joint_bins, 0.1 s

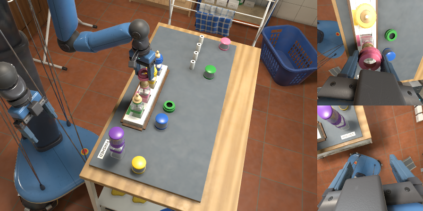R joints -29 -5 138 0 -114 0, 374 -55 1110, 28 16 -95, 48 -88 0, 94. L joints 37 -8 129 0 -114 74, 324 399 1044, 10 8 -99, 93 34 12, 56. Torso joints 831. Base. Camera 985 -129 1950, -44 42 -80, 62 79 7

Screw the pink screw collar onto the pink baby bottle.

128 128 128 128 128 128 255 128 129 119 128 129 128 117 128 128 128 128
